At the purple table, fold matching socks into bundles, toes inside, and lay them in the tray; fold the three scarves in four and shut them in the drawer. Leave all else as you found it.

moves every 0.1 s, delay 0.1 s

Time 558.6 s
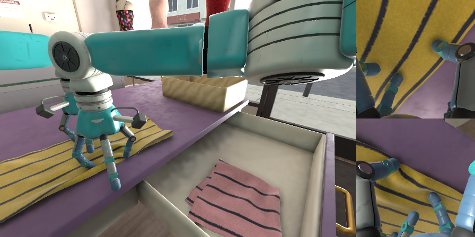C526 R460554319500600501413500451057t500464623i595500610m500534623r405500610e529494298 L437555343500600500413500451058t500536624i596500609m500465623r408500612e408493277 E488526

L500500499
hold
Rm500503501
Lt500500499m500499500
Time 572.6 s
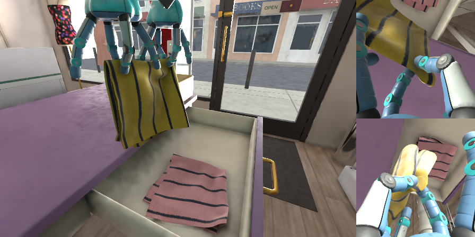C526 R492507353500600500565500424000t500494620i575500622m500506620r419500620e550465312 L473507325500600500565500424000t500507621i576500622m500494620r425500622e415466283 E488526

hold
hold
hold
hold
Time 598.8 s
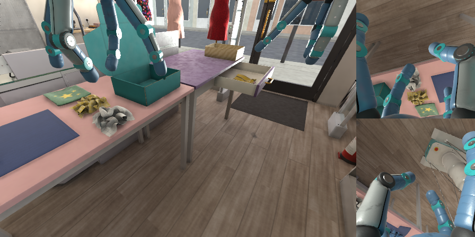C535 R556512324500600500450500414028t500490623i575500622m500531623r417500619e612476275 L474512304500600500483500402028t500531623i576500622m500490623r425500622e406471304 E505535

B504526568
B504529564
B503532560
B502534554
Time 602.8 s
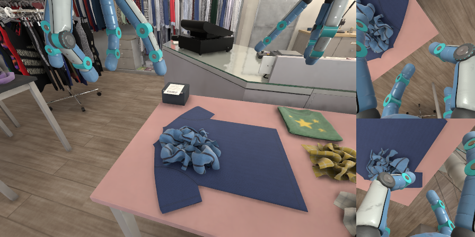C536 R556512323500600499450499414028t500490623i575500622m500531623r417500619e609476277 L474512304500600499483499402028t500531623i576500622m500490623r425500622e402471298 E505535

R499496494
hold
hold
R496499503
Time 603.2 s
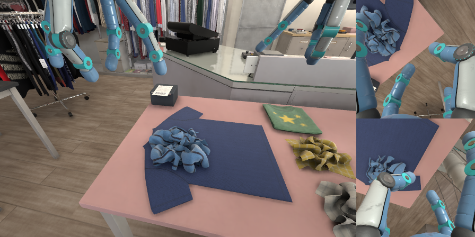C535 R556512323500600500450500414028t500490623i575500622m500531623r417500619e610476279 L474511304499600500483500402028t500531623i576500622m500490623r425500622e403471302 E505535

hold
R501498497
hold
hold
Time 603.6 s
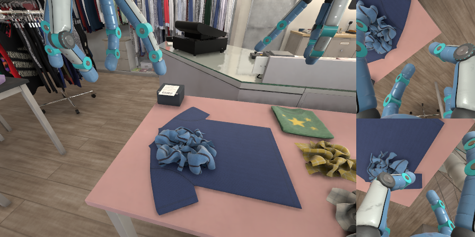C535 R556512323500600500450500414028t500490623i575500622m500531623r417500619e609476280 L474512304500600500483500402028t500531623i576500622m500490623r425500622e402471300 E505535

B500500501
B503499513
B510500521
B517501532
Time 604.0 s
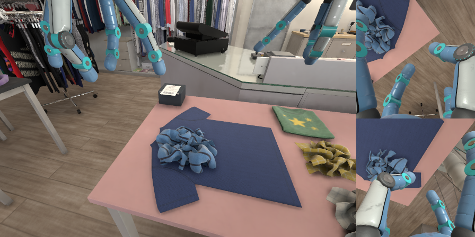C535 R556511324500600500450500413028t500490623i575500622m500531623r417500619e611476279 L474511304500600500483500402028t500531623i576500622m500490623r425500622e404471302 E505535

B519501542
R499500501 B518501547
L499498497 B515503536
B509505518
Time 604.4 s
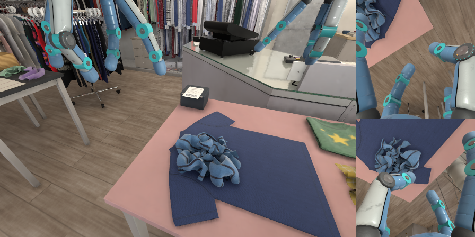C535 R555512324500600500450500413028t500490623i575500622m500531623r417500619e611476277 L474512304500600500483500402028t500531623i576500622m500490623r425500622e404471301 E505535

R502498498 L501498498
hold
hold
hold
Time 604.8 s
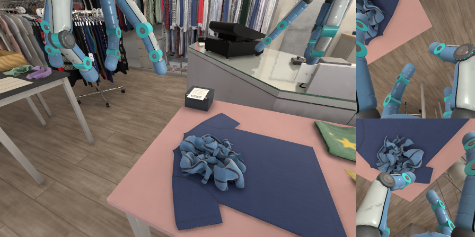C535 R556512323500600500450500414028t500490623i575500622m500531623r417500619e610476279 L474511304500600500483500402028t500531623i576500622m500490623r425500622e403471300 E505535

hold
hold
hold
hold
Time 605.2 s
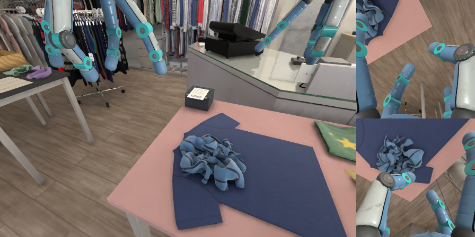C535 R556512324500600500450500414028t500490623i575500622m500531623r417500619e610476279 L474512304500600500483500402028t500531623i576500622m500490623r425500622e403471300 E505535

hold
hold
R497512504501507500500t500485500i517500490m500494500r486500489e499498501 B500500500
R494525508502514501500e498502501
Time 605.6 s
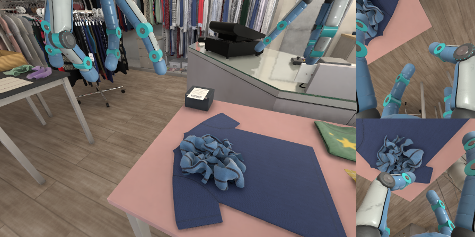C535 R555512324500600500449500414028t500490623i576500621m500531623r417500619e610476279 L474512304500600500483500402028t500531623i576500622m500490623r425500622e403471300 E505535

R494529509502516501500i516500490
R494529510502516501500i509500493
R494529511502516501500
R493530509502516501500i502500498
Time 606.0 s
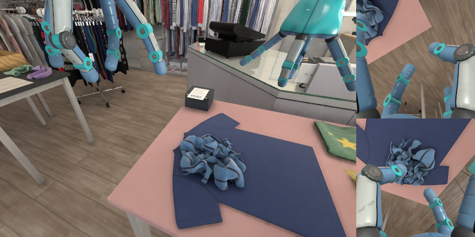C535 R553526329499600503429501429037t500475623i595500610m500525623r406500610e608480280 L474512304500600500483500402028t500531623i576500622m500490623r425500622e403471300 E505535

R493528508502516500500
R494529509502516500500i502500498
R494529510502516501500
R494529510502516501500
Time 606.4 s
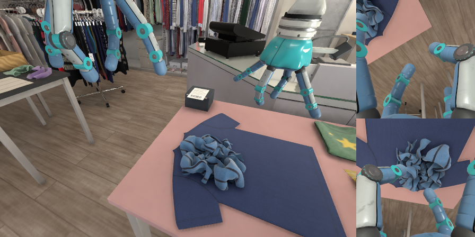C535 R550540333500600506414503449037t500475623i593500611m500525623r405500610e604487281 L474512304500600500483500402028t500531623i576500622m500490623r425500622e403471300 E505535

R493528510502516501500i502500498e486520500
R493530510502515501500e484521499
R493532512502514501500i502500498
R493533515502514501500i504500496
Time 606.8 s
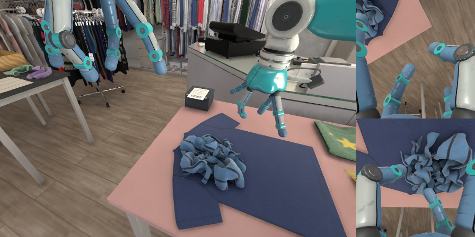C535 R547554338500600508404502471037t500475623i592500612m500525623r405500610e597496281 L474512304500600500483500402028t500531623i576500622m500490623r425500622e403471300 E505535

R492534515502513501500
R492535514502513501500
R492534515502513501500
R493532514502512501500
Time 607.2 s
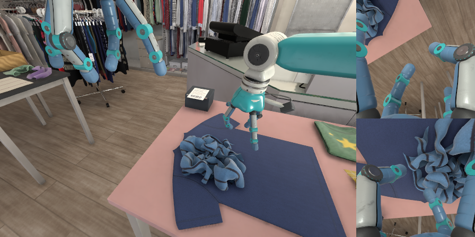C535 R544570345500599510400501491037t500475623i592500612m500525623r405500610e587502281 L474512304500600500483500402028t500531623i576500622m500490623r425500622e403471300 E505535

R495518508502507501500
R498504502
hold
hold
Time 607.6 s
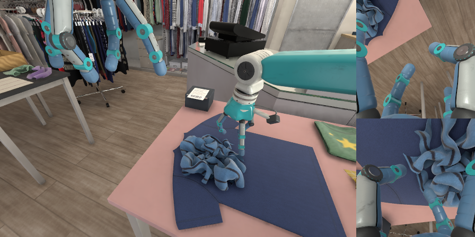C535 R542577348500599512400500499037t500475623i592500612m500525623r405500610e578505282 L474512304500600500483500402028t500531623i576500622m500490623r425500622e403471300 E505535

R499506501499500500500t500504500m500496500r499500499
R498514502t500503499m500495498
R496515504499500500500t500510496i502500498m500485494r501500501
R497515504498500500500t500501499i504500496m500497499r498500498
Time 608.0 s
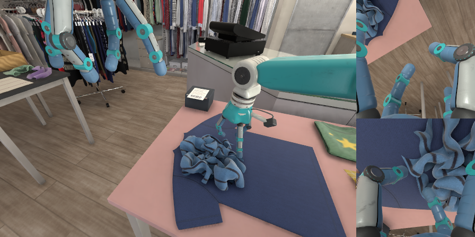C535 R542581349500599510400500499030t500478622i592500612m500521622r405500610e575506282 L474512304500600500483500402028t500531623i576500622m500490623r425500622e403471300 E505535

R497513502t500507498i502500498m500491497r500500499
R499511500t500497503i505500496m500505504r498500498
R500508500t500501500i504500497m500498500r499500499
R500507499t500496502i502500498m500506503
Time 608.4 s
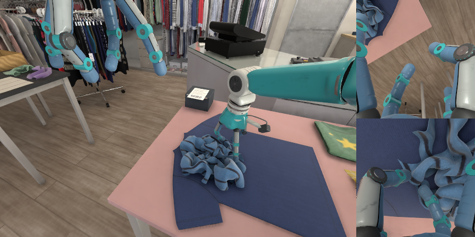C535 R541588350500600509400500499021t500482622i592500612m500516621r407500611e564505283 L474512304500600500483500402028t500531623i576500622m500490623r425500622e403471300 E505535

R499508498i503500497e481498501
R500507498i502500498r497500497e480497500
R501503498e487499501
Re496500501
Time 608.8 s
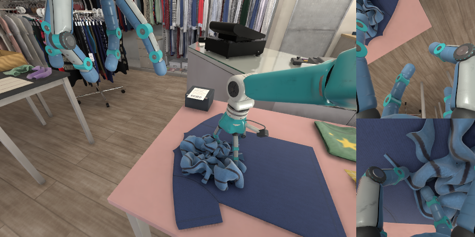C535 R541591350500600509400500499027t500479623i595500609m500520623r407500611e556504282 L474512304500600500483500402028t500531623i576500622m500490623r425500622e403471300 E505535

hold
hold
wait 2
Rt500505500m500495500
hold
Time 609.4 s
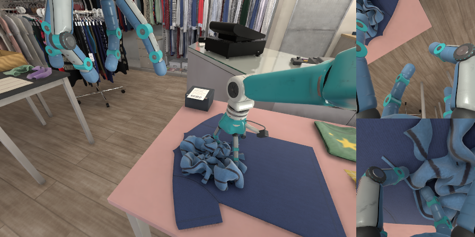C535 R541591350500600509400500499028t500479623i596500609m500520623r407500612e555504282 L474512304500600500483500402028t500531623i576500622m500490623r425500622e403471300 E505535

Rt500505500m500495500
Rt500505500m500494500
Rt500505500m500495500
Rt500505500m500494500
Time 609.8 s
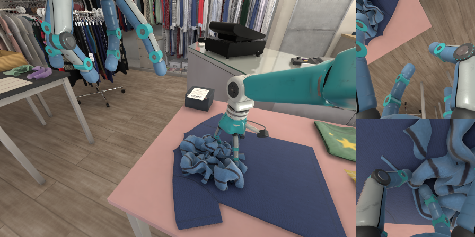C535 R541591350500600509400500499017t500485623i596500609m500515623r407500612e555504282 L474512304500600500483500402028t500531623i576500622m500490623r425500622e403471300 E505535

Rt500505500m500494500
Rt500505500m500494500
Rt500505500m500494499
Rt500505500m500493500
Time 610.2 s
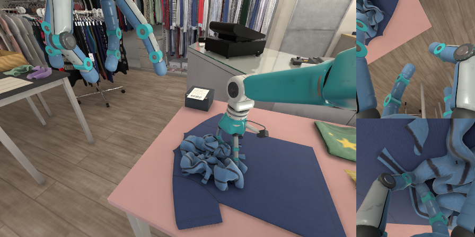C535 R541591350500600509400500499005t500491623i596500609m500509624r407500612e555504282 L474512304500600500483500402028t500531623i576500622m500490623r425500622e403471300 E505535

Rt500505500m500493502
Rt500505500m500493501
Rt500506499m500492499
Rt500508496m500486494
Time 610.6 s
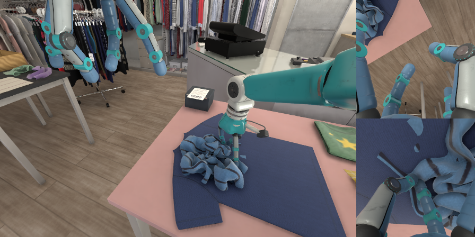C535 R541591350500600509400500499000t500495625i596500609m500505627r407500612e555504282 L474512304500600500483500402028t500531623i576500622m500490623r425500622e403471300 E505535

Rt500517488i496500503m500470482r499500499
Rt500525480i495500504m500459468r502500501
Rt500527479i495500504m500458465r504500503
Rt500526480i495500504r504500503
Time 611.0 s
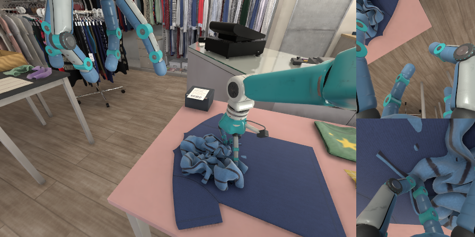C535 R541591350500600509400500499000t500496624i593500611m500503627r409500613e555504282 L474512304500600500483500402028t500531623i576500622m500490623r425500622e403471300 E505535

Ri495500504r502500502
Ri494500504r501500501
Ri494500504
Ri494500504r501500500
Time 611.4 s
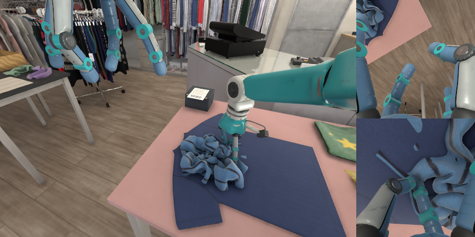C535 R541591350500600509400500499000t500497624i588500615m500503626r414500617e555504282 L474512304500600500483500402028t500531623i576500622m500490623r425500622e403471300 E505535

Ri494500503
Ri494500503
Ri495500503
Ri495500502r497500498
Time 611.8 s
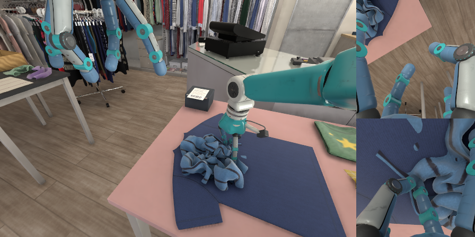C535 R541591350500600509400500499000t500497624i580500620m500503626r418500620e555504282 L474512304500600500483500402028t500531623i576500622m500490623r425500622e403471300 E505535

Ri496500502
hold
hold
hold
hold
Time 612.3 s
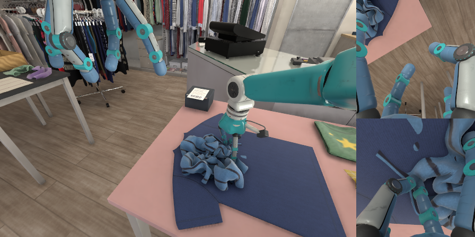C535 R541591350500600509400500499000t500497624i575500622m500503626r418500620e555504282 L474512304500600500483500402028t500531623i576500622m500490623r425500622e403471300 E505535

hold
hold
hold
hold
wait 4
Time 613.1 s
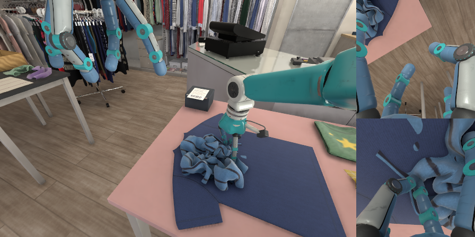C535 R541591350500600509400500499000t500497624i575500622m500503626r418500619e555504282 L474512304500600500483500402028t500531623i576500622m500490623r425500622e403471300 E505535

hold
hold
hold
hold
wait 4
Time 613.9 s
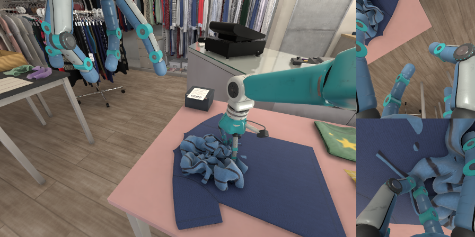C535 R541591350500600509400500499000t500497624i575500622m500503626r418500619e555504282 L474512304500600500483500402028t500531623i576500622m500490623r425500622e403471300 E505535

hold
hold
hold
hold
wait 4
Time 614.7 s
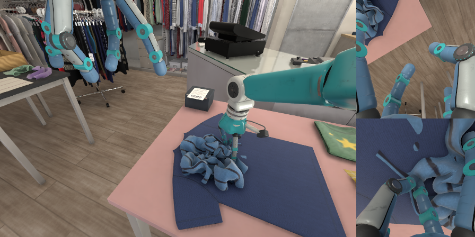C535 R541591350500600509400500499000t500497624i575500622m500503626r417500619e555504282 L474512304500600500483500402028t500531623i576500622m500490623r425500622e403471300 E505535

hold
hold
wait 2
R499491500
R499484500
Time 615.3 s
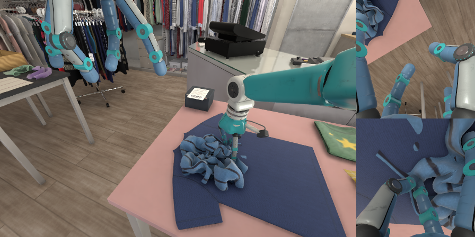C535 R541591350500600509400500499000t500497624i575500622m500503626r417500619e555504282 L474512304500600500483500402028t500531623i576500622m500490623r425500622e403471300 E505535

R500482498
R500483497
R499482497
R499482497
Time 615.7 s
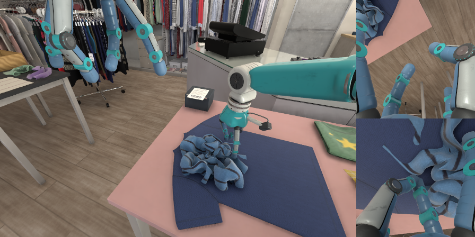C535 R541584350500600509400500499000t500497624i575500622m500503626r417500619e568505283 L474512304500600500483500402028t500531623i576500622m500490623r425500622e403471300 E505535

R500483498
R500484498t500500499i509500495m500501497r493500495
R499489498t500499499i514500492r491500493
Ri516500490m500501496r490500492
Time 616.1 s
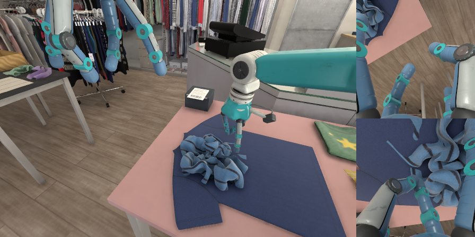C535 R541577349500600509400500499000t500496624i579500620m500505627r415500618e574504283 L474512304500600500483500402028t500531623i576500622m500490623r425500622e403471300 E505535

R500498499t500502498m500496495r492500493
Rt500503498i505500497m500493495r494500495
Ri501500500r496500497
R499500497500502499500t500494501i500500501m500502499
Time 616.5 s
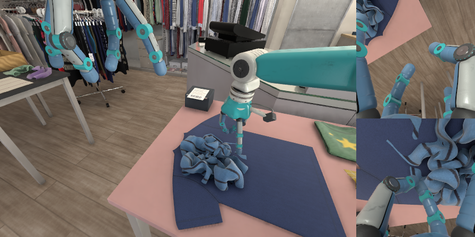C535 R540577349500600509400500499000t500497622i592500612m500506624r410500614e574504283 L474512304500600500483500402028t500531623i576500622m500490623r425500622e403471300 E505535

R497502494500503499500t500479502i502500498m500518500r497500497
R496502493500503500500t500472501i503500497m500527500r497500497
R497502493500503501500t500480499i506500495m500526500r497500497
R497502493500503500500t500486499r493500494e503501500
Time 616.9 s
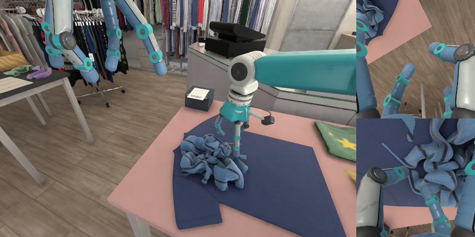C535 R539578347500600509400500503035t500475624i591500613m500523624r409500613e575505282 L474512304500600500483500402028t500531623i576500622m500490623r425500622e403471300 E505535

R497502494500503500500
R497501494500503500500i502500498r494500495
R497502493500503500500m500501500r498500498
R496502493500503500500
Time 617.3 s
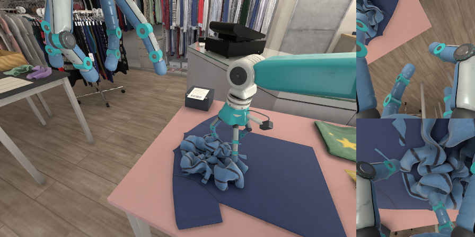C535 R538579344501600509400500508056t500466623i596500609m500535623r403500608e576505282 L474512304500600500483500402028t500531623i576500622m500490623r425500622e403471300 E505535

R497502494500503500500t500501500i502500498m500499500
R498500496500502500500
R499499498
hold
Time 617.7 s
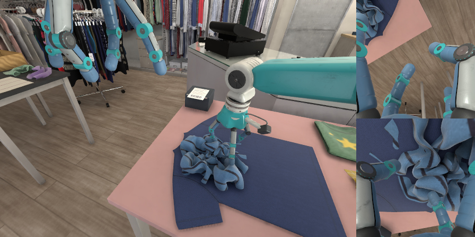C535 R537580343501600509401500512054t500466623i595500610m500534623r404500608e576507281 L474512304500600500483500402028t500531623i576500622m500490623r425500622e403471300 E505535

Ri502500498
R500499499
R500504499
R500509499
R500510499
R500510499
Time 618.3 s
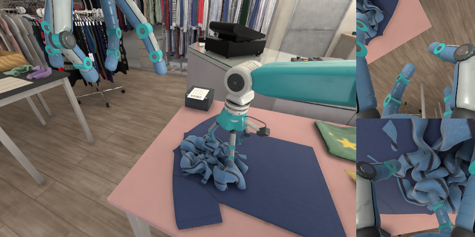C535 R537583343501600509401500512054t500466623i595500610m500534623r403500608e575508281 L474512304500600500483500402028t500531623i576500622m500490623r425500622e403471300 E505535

R500510499
R500510499
R500510500
R500510499
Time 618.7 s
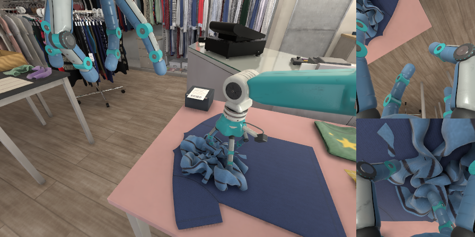C535 R537588343501600509401500512054t500466623i595500610m500534623r403500608e572509280 L474512304500600500483500402028t500531623i576500622m500490623r425500622e403471300 E505535

R500510499
R500510499
hold
R500501499
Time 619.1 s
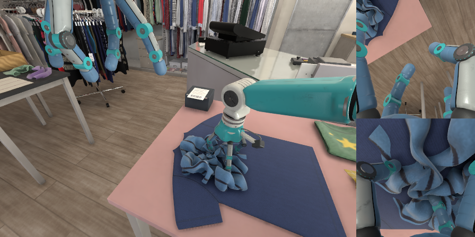C535 R537593343501600509401500511054t500466623i595500610m500534623r403500608e568510279 L474512304500600500483500402028t500531623i576500622m500490623r425500622e403471300 E505535

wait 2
R500499499t500501500i501500499m500498500
Rt500505500m500495500
Rm500495500
Rt500505500i502500498m500495500
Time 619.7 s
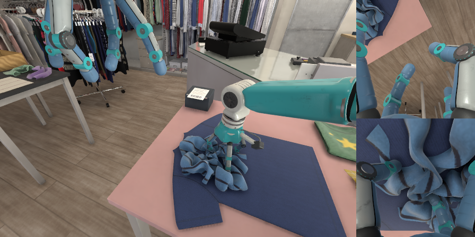C535 R537593343501600509401500512051t500468623i594500610m500532623r403500608e567510279 L474512304500600500483500402028t500531623i576500622m500490623r425500622e403471300 E505535

Rt500505500m500495500
Rt500504500m500495500
Rt500504500m500495500
Rt500504500m500495500
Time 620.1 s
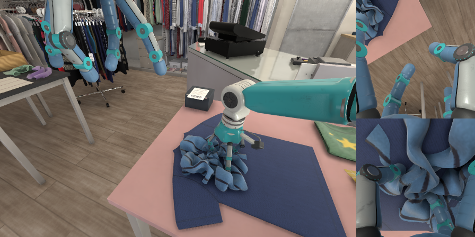C535 R537593343501600509401500512040t500474623i594500610m500527623r403500608e567510279 L474512304500600500483500402028t500531623i576500622m500490623r425500622e403471300 E505535

Rt500504500m500495500
Rt500504500m500495500
Rt500504500m500495500
Rt500504500m500495500
